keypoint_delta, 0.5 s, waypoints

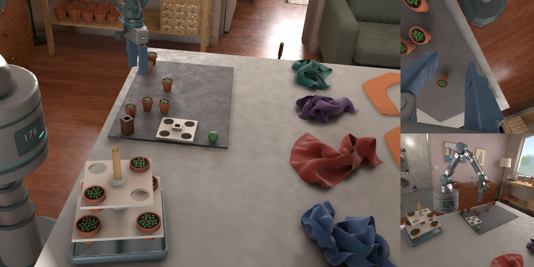R -197 708 1420, -5 100 4, -60 -6 80, 58. Base. Camera 1679, 3 57 82, 100 -5 0

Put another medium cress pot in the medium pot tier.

R516531673505501507492500496
